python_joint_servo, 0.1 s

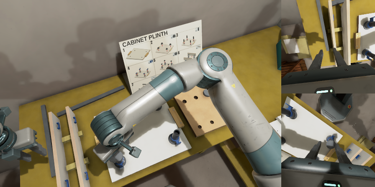R joints 107 -1 -92 105 -74 84 79, 431 136 140, 0 0 -100, -43 90 0, 60. L joints 131 63 -124 108 107 -88 39, 531 423 168, 0 0 -100, 0 -100 0, 44. Torso joints 606. Base. Camera 245 114 817, 50 -19 -84, -37 -93 -1
right.servo_j([1.872, -0.014, -1.600, 1.825, -1.291, 1.463, 1.371])
right.gripper.move(0.060)
left.servo_j([2.292, 1.102, -2.169, 1.887, 1.874, -1.534, 0.687])
left.gripper.move(0.044)
torso.move(0.606)
base.move(0.000, 0.000, 0.000)

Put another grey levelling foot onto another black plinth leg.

right.servo_j([1.860, 0.102, -1.577, 1.899, -1.294, 1.500, 1.145])
left.servo_j([2.291, 1.100, -2.169, 1.887, 1.874, -1.534, 0.687])
